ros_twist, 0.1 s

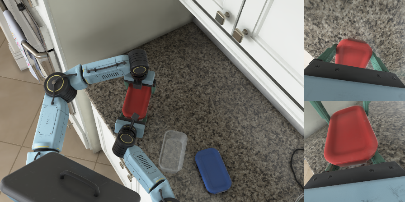R 439 346 16, 63 64 -45, 71 -70 -1, 77. L 504 410 75, 10 7 -99, 70 -71 2, 97. Camera 104 -214 1198, 31 42 -85, 84 -54 4

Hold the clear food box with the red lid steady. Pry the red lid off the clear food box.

right_twist: {linear: {x: 0.000, y: 0.000, z: 0.000}, angular: {x: 0.00, y: 0.00, z: 0.00}}
right_gripper: {position: 0.067}
left_twist: {linear: {x: 0.002, y: -0.002, z: 0.062}, angular: {x: -0.09, y: 0.17, z: -0.01}}
left_gripper: {position: 0.087}
